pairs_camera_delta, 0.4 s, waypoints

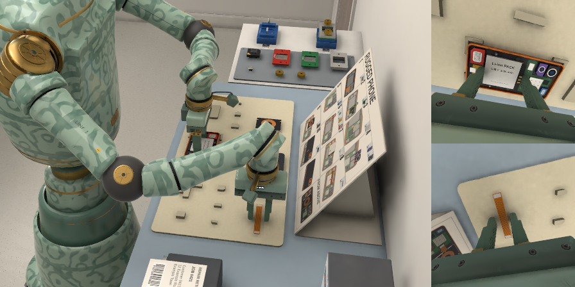R 99 162 1248, 0 78 62, -99 -9 11, 26. L -41 -2 1448, 0 78 62, -16 62 -77, 67. Base. Camera 924, 0 -78 -62

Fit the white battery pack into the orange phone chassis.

R: position x=+0 y=+3 z=+2 rotation rx=+0.0 ry=+0.0 rz=-0.1 | L: position x=+0 y=+1 z=+0 rotation rx=-0.3 ry=+0.0 rz=+0.0 grip=-4 | base forward=+0 left=+0 turn_left=+0.0
